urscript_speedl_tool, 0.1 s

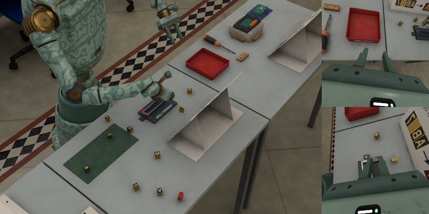R 26 1398 1427, 45 72 52, 77 -1 -64, 20. L 66 1363 1787, 45 70 -55, -77 0 -63, 42. Base. Camera 1474, -1 72 69, 100 1 0

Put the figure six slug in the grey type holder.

speedl(in_tool([0.020, -0.001, -0.025, 0.00, 0.00, 0.00]), a=5) # right
rq_move(255) # right
speedl(in_tool([0.000, 0.000, 0.000, 0.00, 0.00, 0.00]), a=5) # left
rq_move(158) # left
set_base([0.000, 0.000, 0.00])
